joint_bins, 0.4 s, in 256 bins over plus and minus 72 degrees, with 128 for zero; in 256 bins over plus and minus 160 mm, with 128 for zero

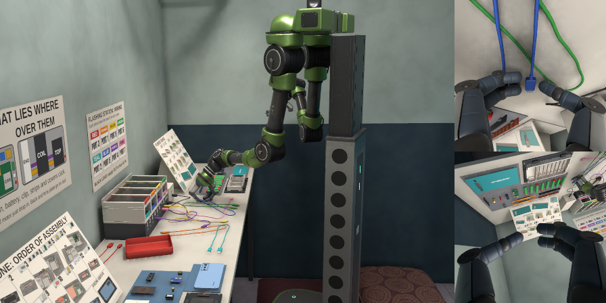R joints 56 3 131 27 -95 -136, 420 -454 346, 57 46 -68, -40 88 26, 19, tips 0 -19 130, 12 17 131, -12 18 130. L joints -25 6 74 -48 -68 -81, 544 97 4, 23 -3 -97, 55 83 11, 24, tips 0 21 129, 12 -20 130, -12 -20 130. Torso joints 729. Base. Camera -522 1917 735, 44 -87 -23, -89 -45 -3

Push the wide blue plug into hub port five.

128 128 128 128 128 128 39 128 128 128 128 128 128 128 128 128 129 128 128 128 128 127 38 128 125 128 128 131 128 128 132 128 128 128 128 128
